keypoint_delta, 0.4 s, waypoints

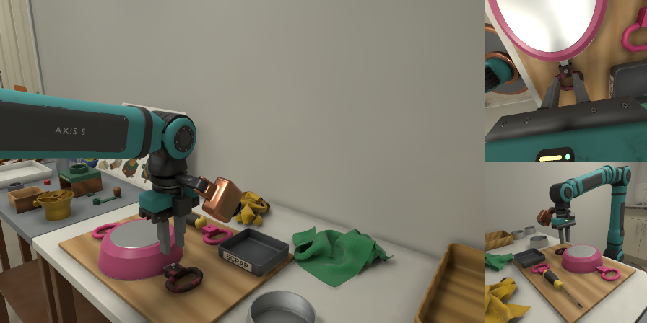R -135 353 590, 0 100 1, 64 0 77, 25. Camera 440, 1 29 96, 100 -2 0

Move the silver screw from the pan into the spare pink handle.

R499540503504499500498500493
